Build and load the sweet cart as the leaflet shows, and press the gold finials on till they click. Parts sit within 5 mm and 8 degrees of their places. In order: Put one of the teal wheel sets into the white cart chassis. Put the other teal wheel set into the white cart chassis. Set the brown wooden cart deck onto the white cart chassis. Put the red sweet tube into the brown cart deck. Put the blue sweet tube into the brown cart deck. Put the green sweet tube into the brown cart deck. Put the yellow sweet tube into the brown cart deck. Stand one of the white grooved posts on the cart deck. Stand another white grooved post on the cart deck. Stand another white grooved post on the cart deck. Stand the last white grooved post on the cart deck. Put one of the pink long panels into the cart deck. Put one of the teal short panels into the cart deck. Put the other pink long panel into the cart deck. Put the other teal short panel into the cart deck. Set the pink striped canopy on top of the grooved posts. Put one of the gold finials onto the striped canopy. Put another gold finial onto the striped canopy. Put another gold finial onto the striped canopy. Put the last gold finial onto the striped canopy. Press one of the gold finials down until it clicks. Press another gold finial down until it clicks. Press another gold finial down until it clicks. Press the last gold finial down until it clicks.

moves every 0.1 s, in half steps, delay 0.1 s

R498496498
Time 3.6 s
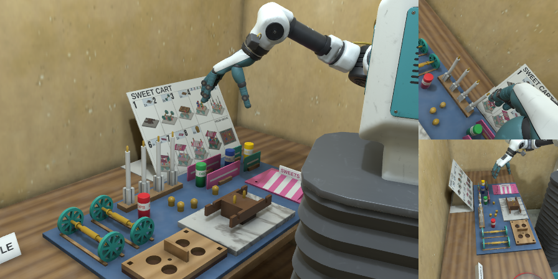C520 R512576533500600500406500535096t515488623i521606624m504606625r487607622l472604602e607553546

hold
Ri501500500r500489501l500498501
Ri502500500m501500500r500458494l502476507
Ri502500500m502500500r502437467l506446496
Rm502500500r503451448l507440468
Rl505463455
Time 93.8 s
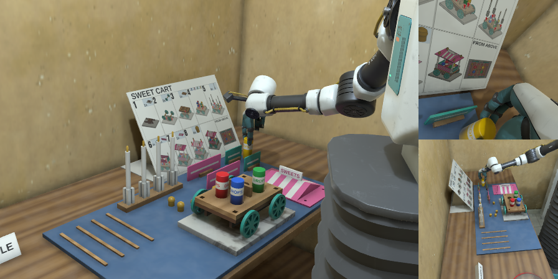C520 R535628607500600500492500600025t515526624i524566625m506566625r490542556l478541551e594566525

R453440422
R460444407
R472450397
R487456392
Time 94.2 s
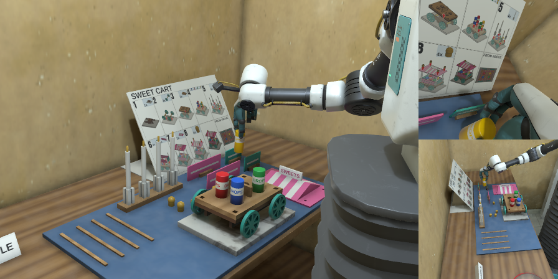C520 R527617592500600500492500600025t515526624i524566625m506566625r490542556l478541551e598565525

R497462386
R505472385
R509478384
R511482384
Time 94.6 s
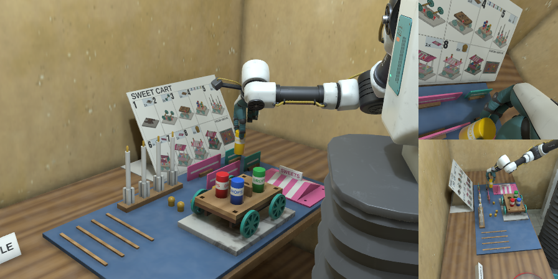C520 R526610570500600501492499600025t515526624i524566625m506566625r490542556l478541551e607564525

R510486382
R506490381
R504492381
R495490381
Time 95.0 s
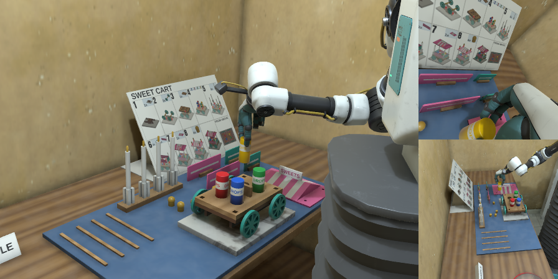C520 R529608548500600500492500600025t515526624i524566625m506566625r490542556l478541551e610573517

R491490384t500512497r500501499
R487492396
R487494414
R491496450
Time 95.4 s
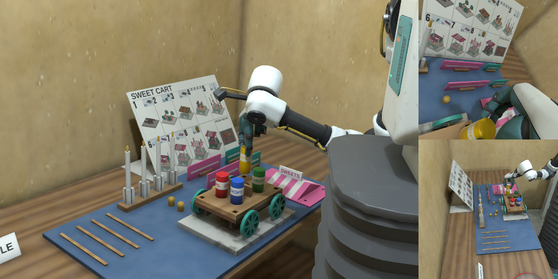C520 R527607526500600500492500600025t515526624i524566625m506566625r490543556l478541551e601591489

hold
hold
hold
hold
